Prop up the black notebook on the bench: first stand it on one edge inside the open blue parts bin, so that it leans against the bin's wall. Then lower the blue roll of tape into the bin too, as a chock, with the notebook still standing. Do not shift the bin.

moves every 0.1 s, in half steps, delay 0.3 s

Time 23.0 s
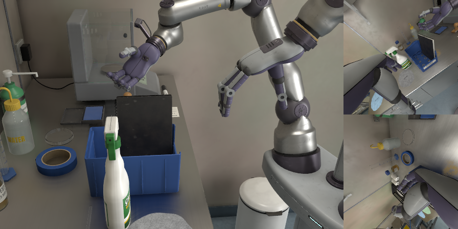C529 R465593478471476407447585495048t516519637i525583638m506584638r485584634 L544588417500600500600500504106t517512636i528385637m505384638r482384634

R468536497544478546500
R468540495545476544500
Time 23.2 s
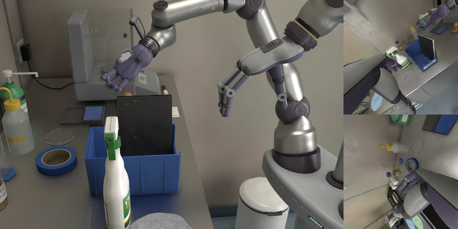C529 R462597478482488402433574504048t516519637i525583638m506584638r485584634 L544588417500600500600500504106t517512636i528385637m506384638r482384634

R466542495545474544500
R468542493543472544500
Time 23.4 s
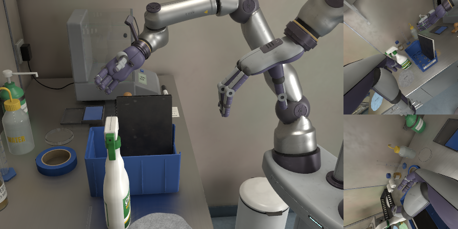C529 R459601478491503400421561509048t516519637i525583638m505584638r485584634 L544588417500600500600500504106t517512636i528385637m505384638r482384634

R466546493543470542500
R467550491545470542500
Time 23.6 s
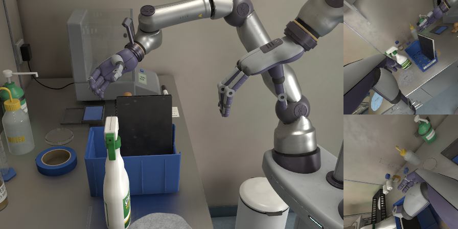C529 R455606477499519402411545509048t516519637i525583638m506584638r485584634 L544588417500600500600500504106t517512636i528385637m505384638r482384634

R469550487545470542500
R469550485545468542500
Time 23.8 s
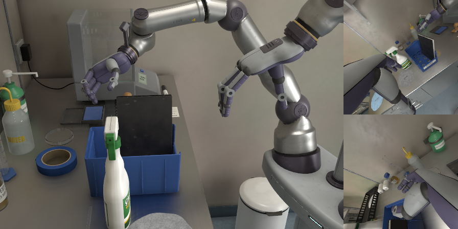C529 R451613477507539408403525503048t516519637i525583638m506584638r485584634 L544588417500600500600500504106t517512636i528385637m506384638r482384634

R467552483545468540500
R467554481547466538500
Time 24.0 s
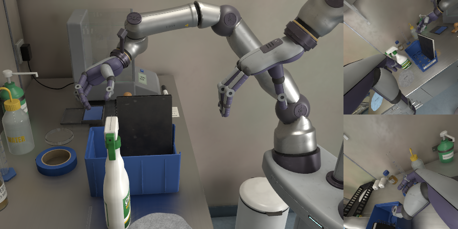C529 R449618476509551415401513497048t516519637i525583638m505584638r485584634 L544588417500600500600500504106t517512636i528385637m506384638r482384634

R468554479547466536500
R468554479545466536500
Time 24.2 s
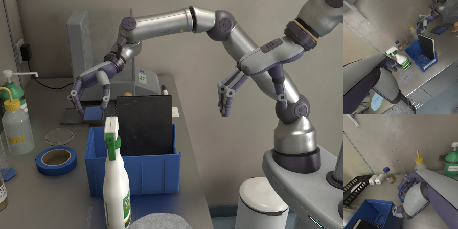C529 R445624475510566426401499486048t516519637i525583638m506584638r485584634 L544588417500600500600500504106t517512636i528385637m506384638r482384634

R468556479545466536500
R470556479545466534500
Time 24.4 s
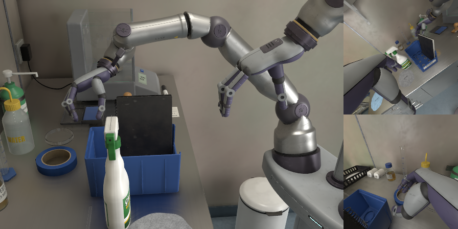C529 R441632473508582444406488469048t516519637i525583638m505584638r485584634 L544588417500600500600500504106t517512636i528385637m505384638r482384634

R472550480542468530500
R475544484536472527500
